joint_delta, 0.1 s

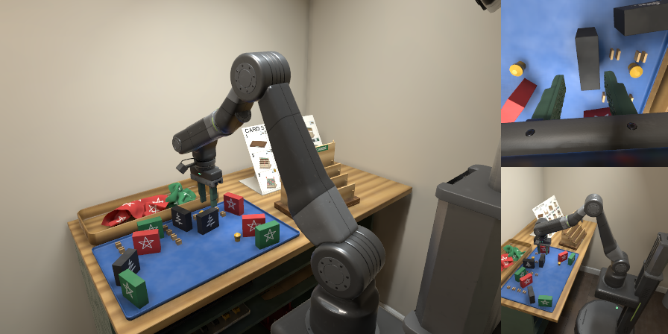R joints -10 40 76 0 64 -90, 602 28 116, 0 -1 -100, 98 18 -1, 44. Torso joints 403. Base. Camera -268 495 618, 75 -56 -36, -60 -80 -2

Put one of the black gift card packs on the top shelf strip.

R495505492503502502500 B500500500
